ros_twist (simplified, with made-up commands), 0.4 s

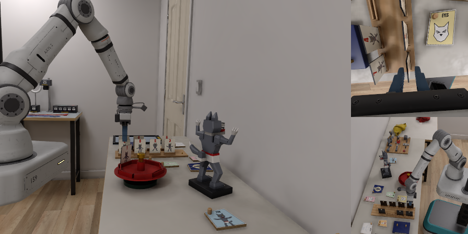R 318 418 94, 0 0 -100, 27 -96 0, 22. Camera 579 -691 351, -3 99 -13, 100 3 5

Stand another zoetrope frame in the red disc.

twist: {linear: {x: 0.001, y: 0.000, z: -0.043}, angular: {x: 0.00, y: 0.00, z: 0.00}}
gripper: {position: 0.000}
